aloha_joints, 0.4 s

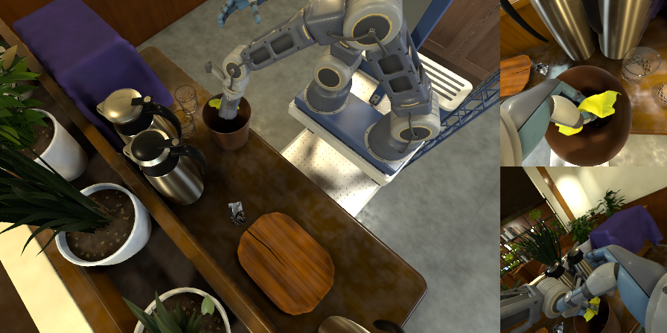R joints 78 -6 -16 140 81 86 -48, 392 -363 403, 79 60 -15, 60 -80 -2, 81, tips 13 -10 103, 18 89 104, 3 90 105, -11 90 102. L joints -57 33 0 97 -20 38 112, 523 -326 156, -20 -46 -87, -77 -48 43, 0, tips 13 -27 104, 19 -38 104, 3 -35 104, -8 -36 47. Torso joints 515. Camera 797 112 877, -24 -29 -92, -71 70 -3
[-0.993, 0.573, 0.001, 1.691, -0.345, 0.669, 1.951, 0.00, 0.013, -0.027, 0.104, 0.019, -0.038, 0.104, 0.003, -0.035, 0.104, -0.008, -0.036, 0.047, 1.366, -0.103, -0.274, 2.436, 1.410, 1.507, -0.839, 1.00, 0.013, -0.010, 0.103, 0.018, 0.089, 0.104, 0.003, 0.090, 0.105, -0.011, 0.090, 0.102, 0.515]

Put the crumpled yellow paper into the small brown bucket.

[-1.024, 0.678, -0.041, 1.721, -0.372, 0.544, 2.002, 0.00, 0.013, -0.034, 0.102, 0.018, -0.033, 0.102, 0.004, -0.033, 0.102, -0.008, -0.036, 0.048, 1.366, -0.103, -0.274, 2.436, 1.410, 1.508, -0.839, 1.00, 0.013, -0.010, 0.103, 0.018, 0.089, 0.104, 0.003, 0.090, 0.105, -0.011, 0.090, 0.102, 0.515]
